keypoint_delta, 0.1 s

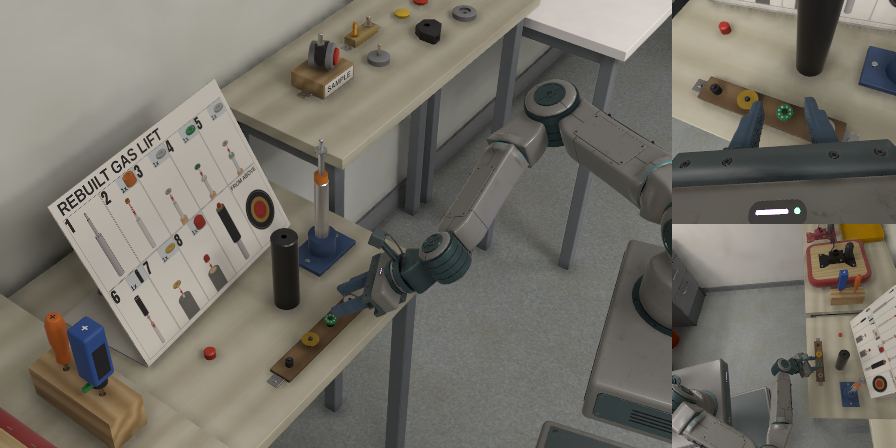R 13 1277 1221, -76 63 17, 20 -1 98, 44. Camera 1355, 0 67 74, 100 0 0

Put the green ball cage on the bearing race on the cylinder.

R500503498500501500499500500
